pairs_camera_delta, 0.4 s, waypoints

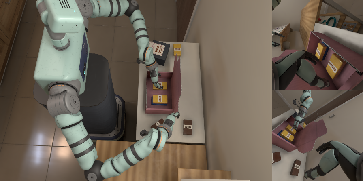R 167 154 1037, 33 31 89, 45 -88 13, 66, tips 13 0 105, 18 79 105, 4 78 105. L 136 -53 1287, 52 25 82, -4 -95 31, 60, tips 12 -2 104, 19 -75 105, 3 -75 106. Base. Camera 1250, 1 -38 -92

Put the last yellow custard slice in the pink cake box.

R: position x=+0 y=+0 z=+0 rotation rx=-0.1 ry=+0.0 rz=+0.0 grip=+1 thumb thumb_x=+0 thumb_y=+0 thumb_z=+0 index index_x=+0 index_y=+0 index_z=+0 middle middle_x=+0 middle_y=+0 middle_z=+0 | L: position x=-8 y=-89 z=-36 rotation rx=-5.0 ry=-6.7 rz=-12.4 grip=+7 thumb thumb_x=+0 thumb_y=+3 thumb_z=+0 index index_x=-1 index_y=-4 index_z=+0 middle middle_x=+0 middle_y=-4 middle_z=+0
